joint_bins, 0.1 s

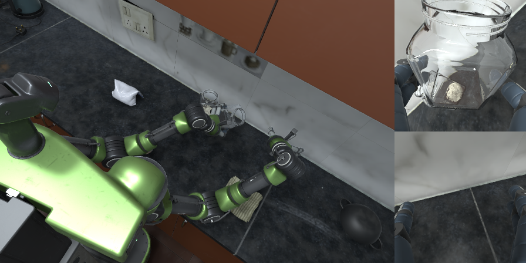R joints 50 36 105 -119 101 -104, 597 -609 1084, 76 -31 -58, -38 -93 0, 126, tips 0 -75 146, 12 74 147, -12 74 147. L joints -50 46 76 5 -81 61, 633 -344 1025, 87 -26 -42, -49 -55 -68, 85, tips 0 50 145, 12 -52 147, -12 -52 147. Torso joints 511. Camera -123 -361 1942, 56 9 -82, 37 -92 15

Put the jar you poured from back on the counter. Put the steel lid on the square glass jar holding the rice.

128 128 128 128 128 128 255 128 128 128 128 128 128 128 128 128 128 125 127 140 138 130 143 128 128 128 128 128 128 128 128 128 128
